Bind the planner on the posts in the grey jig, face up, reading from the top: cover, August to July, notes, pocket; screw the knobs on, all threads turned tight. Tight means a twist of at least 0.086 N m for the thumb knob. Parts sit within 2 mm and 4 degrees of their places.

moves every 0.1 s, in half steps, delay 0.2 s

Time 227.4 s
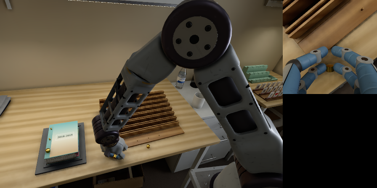C536 R485659358510594531595500468003t518491647i518509647m482514648r482486648e523518325

Rt500503498i500493497m500490497r500511497
R500498500502500500500t500505497i500491495m500487495r500514496
R500492500506500498500t500503498i500495497m500491497r500510497
R500488498510498495500t500501500i500498499m500493498r500507498
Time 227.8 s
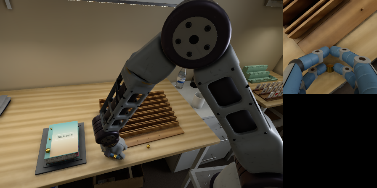C536 R485659358511594531595500468000t518493646i518506646m482513647r482486647e523518325

R500490496512498495500t500501500i500498499
R500490494522498493500
R497490492535498490500t500502499
R495492486553494484500
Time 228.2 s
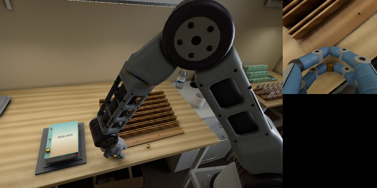C536 R486657358514590541595499469000t518493646i518506646m482514647r482486647e522518321

R495494482569492477500
R493498478581492477500
R491500479585490478500
R493502480573492481500
